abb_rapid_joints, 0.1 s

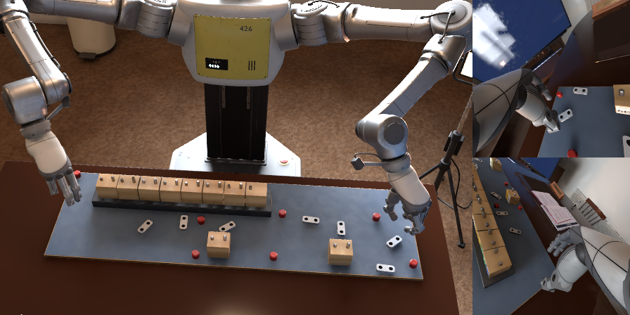R joints 107 88 -106 112 105 -40 6, 639 -350 137, 0 0 -100, 82 57 0, 60, tips 12 13 134, 26 88 136, 7 89 136, -11 43 71. L joints 99 84 -111 118 56 -68 104, 650 438 86, 4 3 -100, -77 -64 -5, 14, tips 16 -29 122, 18 -72 124, 7 -47 80, -11 -43 72. Torso joints 503. Base. Camera 1442 102 1116, -69 -5 -72, -7 100 1
T_ROB_R: MoveAbsJ [106.6,87.5,-106.0,111.8,104.9,-39.5,5.6], vmax, fine, tool0;
T_ROB_R: g_MoveTo 59.7;
T_ROB_R: Set_thumb [12.4,12.8,133.7];
T_ROB_R: Set_index [26.1,88.5,135.7];
T_ROB_R: Set_middle [6.8,89.1,135.7];
T_ROB_R: Set_ring [-10.6,43.1,71.1];
T_ROB_L: MoveAbsJ [99.3,84.3,-110.8,117.7,56.1,-68.1,104.4], vmax, fine, tool0;
T_ROB_L: g_MoveTo 13.9;
T_ROB_L: Set_thumb [16.2,-29.3,122.3];
T_ROB_L: Set_index [17.6,-71.8,123.8];
T_ROB_L: Set_middle [6.6,-46.9,80.2];
T_ROB_L: Set_ring [-10.9,-43.3,71.9];
Set_torso [503.1];
Set_base [0.0,0.0,0.0];

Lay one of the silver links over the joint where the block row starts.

T_ROB_R: MoveAbsJ [106.6,87.5,-106.1,111.8,104.8,-39.5,5.8], vmax, fine, tool0;
T_ROB_R: g_MoveTo 59.8;
T_ROB_R: Set_thumb [12.3,13.0,133.7];
T_ROB_R: Set_index [26.1,88.7,135.7];
T_ROB_R: Set_middle [6.7,89.9,135.7];
T_ROB_R: Set_ring [-10.6,43.6,70.4];
T_ROB_L: MoveAbsJ [98.0,83.9,-111.0,117.6,54.8,-67.5,105.4], vmax, fine, tool0;
T_ROB_L: g_MoveTo 13.7;
T_ROB_L: Set_thumb [16.3,-29.3,122.4];
T_ROB_L: Set_index [17.5,-71.9,123.8];
T_ROB_L: Set_middle [6.5,-47.3,80.6];
T_ROB_L: Set_ring [-10.9,-44.1,71.4];
